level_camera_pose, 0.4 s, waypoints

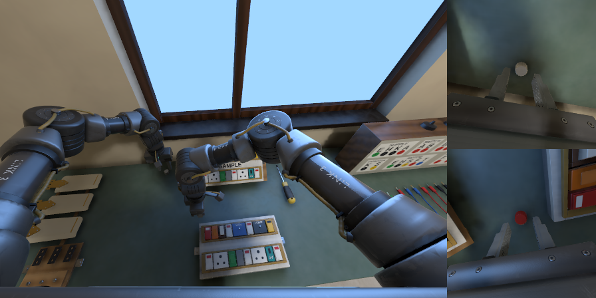R -95 659 264, 0 100 -1, 11 -1 -99, 40. L -289 658 470, 0 100 0, -99 0 -11, 40. Base. Head 0 48. Camera 705, 0 74 67, 100 0 0
R476665316500600499511499401040 L428665367500600500401500489040 B500500500 E500500

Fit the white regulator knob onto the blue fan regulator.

R477672316500600499511500401040 L428664367
